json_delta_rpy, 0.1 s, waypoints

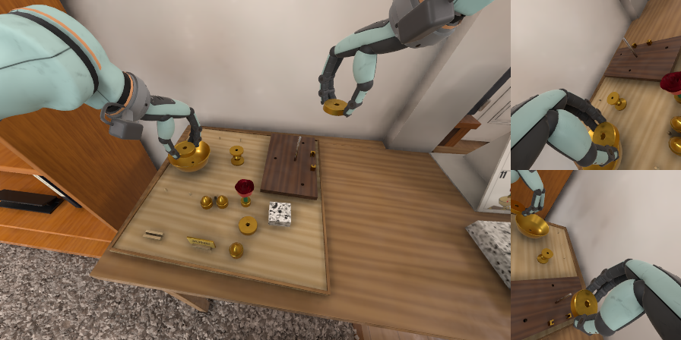R 602 -129 220, 3 1 -100, 89 45 3, 28, tips 13 14 105, 20 56 106, 5 54 106. L 601 132 130, 2 -1 -100, -84 55 -3, 30, tips 13 -12 105, 20 -55 106, 5 -55 106. Base. Head 0 21. Camera 319 0 368, 67 0 -74, 0 -100 0

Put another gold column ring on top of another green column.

{"right": {"position": {"x": -0.6, "y": 0.5, "z": 0.2}, "grip": 0.18, "thumb": {"thumb_x": 0.8, "thumb_y": 16.4, "thumb_z": -2.9}, "index": {"index_x": -1.4, "index_y": -9.0, "index_z": -2.3}, "middle": {"middle_x": -0.2, "middle_y": -7.0, "middle_z": -2.5}}, "left": {"position": {"x": -0.3, "y": 0.2, "z": 0.1}, "rotation": {"roll": 0.0, "pitch": 0.4, "yaw": -0.1}, "grip": 0.19, "thumb": {"thumb_x": 0.4, "thumb_y": -11.6, "thumb_z": -1.3}, "index": {"index_x": -0.9, "index_y": 5.5, "index_z": -1.4}, "middle": {"middle_x": -0.1, "middle_y": 5.6, "middle_z": -1.8}}, "base": {"forward": 5.3, "left": -67.6, "turn_left": -8.4}, "head": {"pan": 0.5, "tilt": 0.5}}
